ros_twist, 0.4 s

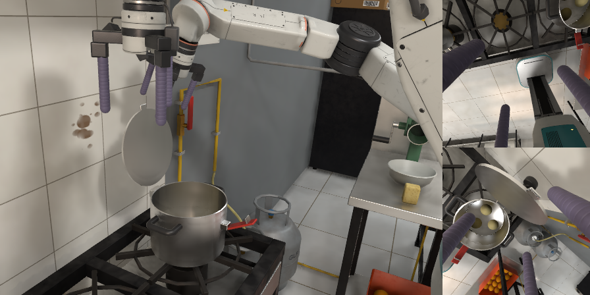R 811 -167 397, 37 -1 -93, 93 0 37, 116. L 636 128 475, 0 0 -100, 0 -100 0, 116. Camera 241 629 645, 41 -84 -35, -89 -46 6

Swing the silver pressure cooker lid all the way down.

right_twist: {linear: {x: 0.109, y: 0.022, z: -0.083}, angular: {x: 0.00, y: -0.33, z: 0.00}}
right_gripper: {position: 0.116}
left_twist: {linear: {x: 0.000, y: 0.000, z: 0.000}, angular: {x: 0.00, y: 0.00, z: 0.00}}
left_gripper: {position: 0.116}
